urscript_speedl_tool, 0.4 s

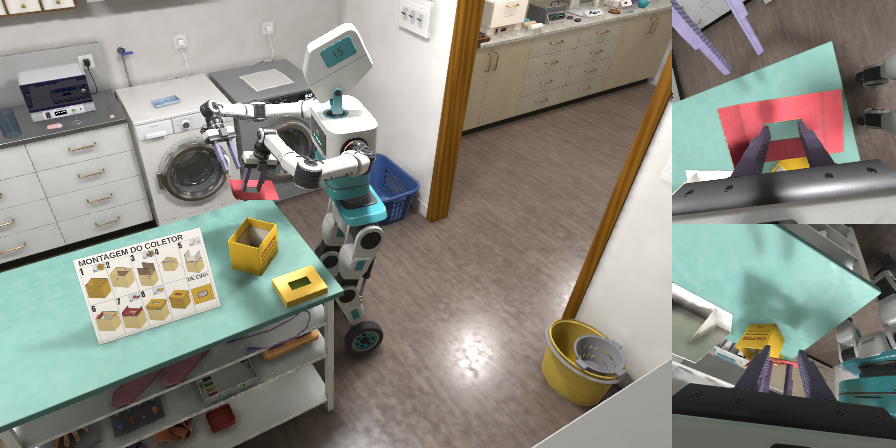R -426 1105 1813, 36 73 -58, 70 19 69, 50. L -334 1138 1709, -33 94 6, 88 28 39, 51. Base. Camera 1348, 0 61 79, 100 -1 0

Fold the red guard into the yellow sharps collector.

speedl(in_tool([0.025, -0.001, 0.016, 0.00, 0.00, 0.00]), a=5) # right
rq_move(156) # right
speedl(in_tool([-0.001, 0.001, 0.001, 0.00, 0.00, -1.96]), a=5) # left
rq_move(137) # left
set_base([0.000, 0.000, 0.000])
